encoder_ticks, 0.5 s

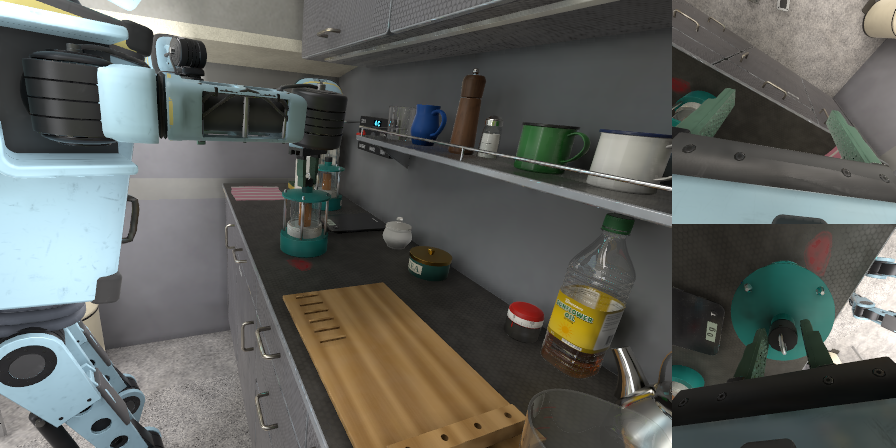R joints 100 16 -83 76 87 -96 -45, 526 -61 200, 0 0 -100, -96 -27 0, 39. L joints 117 48 -83 131 -70 97 -95, 310 179 288, 0 0 -100, 0 100 0, 110. Torso joints 500. Base. Camera -44 -810 402, 64 70 -32, 75 -66 8
3189,2225,1103,2915,3037,957,1531,39,3376,2596,1105,3541,1248,3148,967,110,500,0,0,2048

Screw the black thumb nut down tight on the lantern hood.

3197,2226,1094,2915,3047,962,765,39,3377,2596,1106,3542,1249,3149,968,110,500,0,0,2048
